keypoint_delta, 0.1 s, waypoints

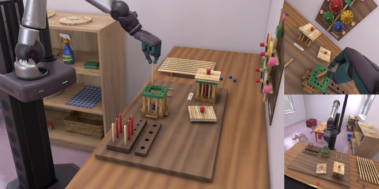R 44 438 1176, 8 100 -2, 97 -9 -23, 0, tips 15 36 124, 16 54 126, 7 44 65, -10 43 57, -22 41 52. Base. Camera 684, 0 45 89, 100 0 0

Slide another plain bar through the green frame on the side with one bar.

R505503507500501500500501500t502507498i501492497m500500501r500500500l500500500 B500500500
